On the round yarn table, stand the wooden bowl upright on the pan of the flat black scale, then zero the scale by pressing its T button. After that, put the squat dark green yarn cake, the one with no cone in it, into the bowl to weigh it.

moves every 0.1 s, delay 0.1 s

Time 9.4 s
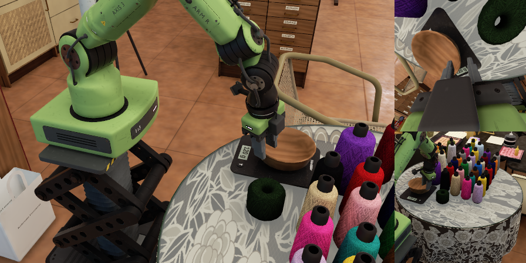C536 R541633418516597515431522431030e488528421

R478503512490487509500
R480507510490488508500
R483519508493492506500
R487530506497496503500
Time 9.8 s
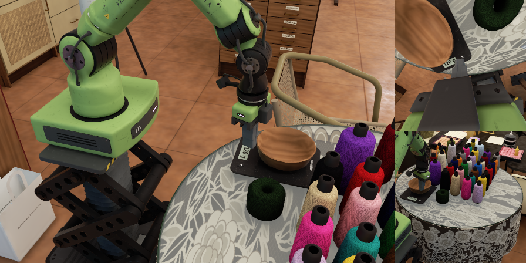C536 R531634423503600503443504418000e489524430

R493529503
R497520501
R499509500
R499502500
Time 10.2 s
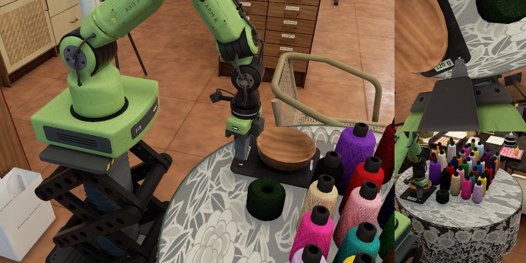C536 R528645425500600500446500416000e495530431

hold
hold
R500505500
R500511500
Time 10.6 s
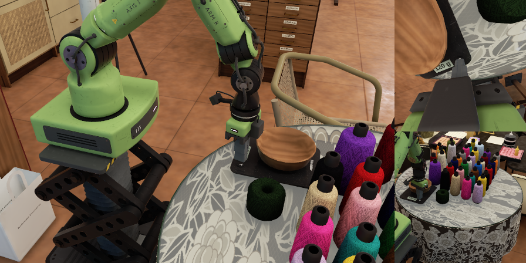C536 R528646425500600500446500416000e496531430

R499513500
R499511500
R499506500
hold
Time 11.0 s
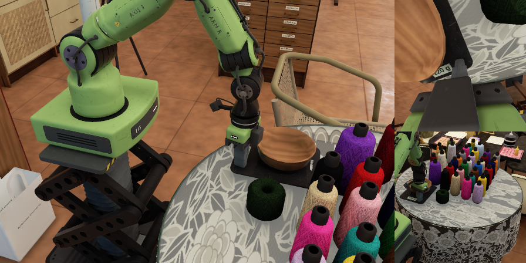C536 R528651425500600500446500416000e498535430

hold
R499486500
R499469499
R499455497
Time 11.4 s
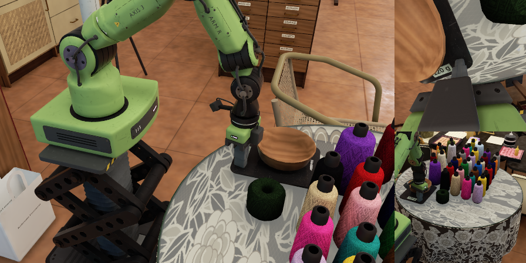C536 R529649425500600500446500416000e497533430

R500450491500499499540
R503461477498495496540
R506476461496491492540
R509486450495488489540
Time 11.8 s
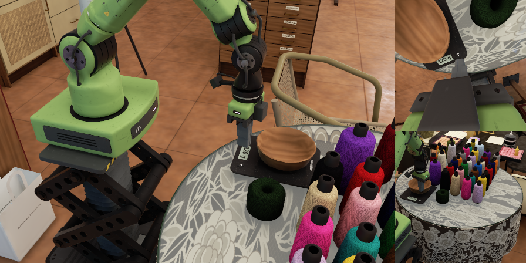C536 R529631420503600499449500414000e487522432

R510491446494488488540
R509498451495489489540
R508503461496491491540
R507509476497495495540
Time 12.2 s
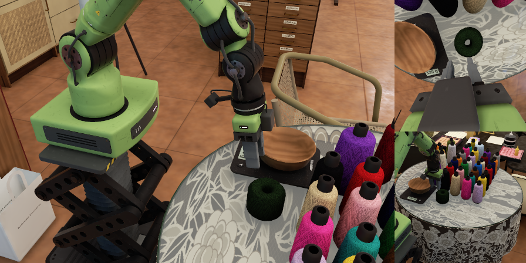C536 R533628399520598493465501406041e483522424

R505512489499498498539
R503508497
hold
hold
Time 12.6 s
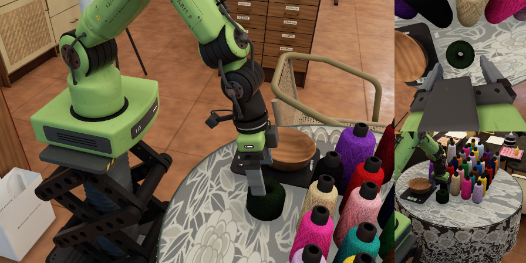C536 R536632392525597492470500405094e485526419

hold
R499499500
hold
R500504499
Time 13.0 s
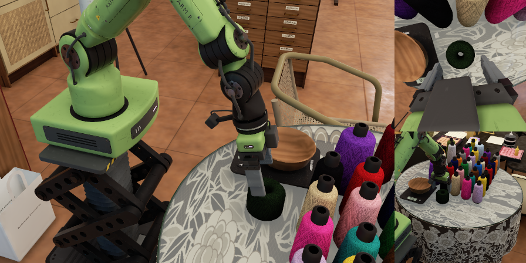C536 R536632392525597492469500405094e485526419

R502514499
R505522498
R506524498
R506523498500500500497
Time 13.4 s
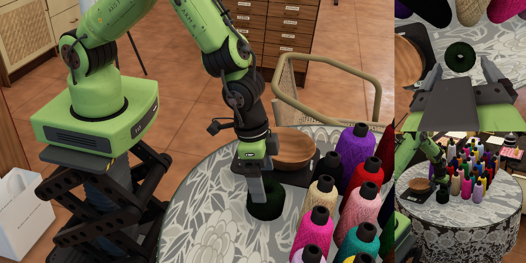C536 R537638391525597492469500405094e488530417

R504519499e509516492
R502512500e505510494
R500504500500500500497
hold
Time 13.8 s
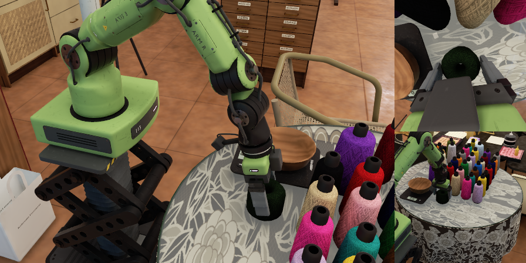C536 R540646391524597492469500405091e492536414

R499498500500500499497
hold
R499499499500500500497
hold
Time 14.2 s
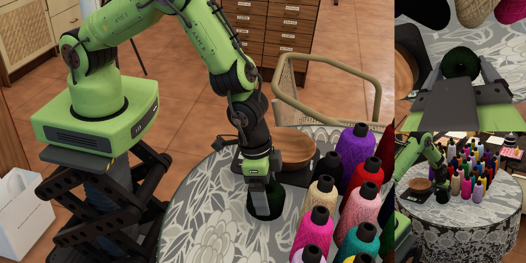C536 R540647391525597492469500405085e492536414

R499499500499500500497
hold
hold
R499485500500500500497
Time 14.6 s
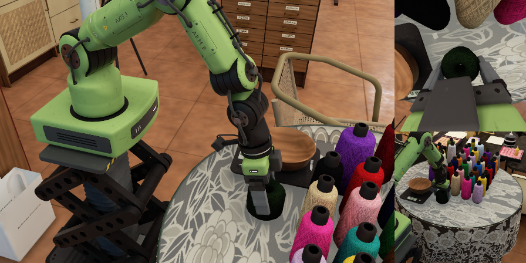C536 R540646391525597492469500405081e492536414

R499469500
R499455500
R500449502500500500497
R505454513
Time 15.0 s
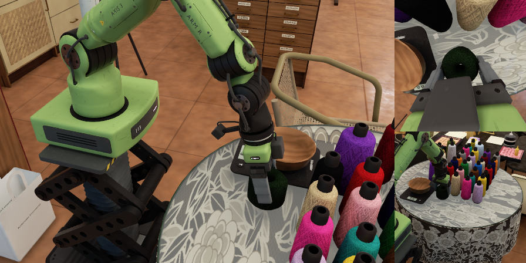C536 R539635391525597492469500405078e488529417

R512466526
R518481539500500500497
R521492547
R522497549
